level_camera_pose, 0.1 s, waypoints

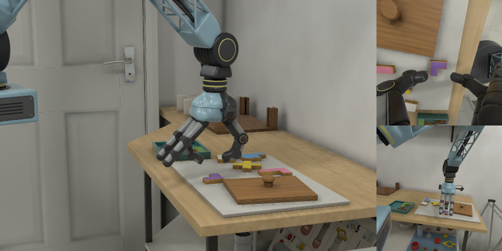R 59 374 1436, -3 100 0, -95 -3 -30, 48, tips 0 -37 158, 30 125 157, 0 35 161, -30 125 157. Camera 438, 0 19 98, 100 1 0
R515594609497600500405497470048t500500500i500500500m500500500r500500500

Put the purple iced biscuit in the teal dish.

R515597608498600499405497470047i500501500r500501500
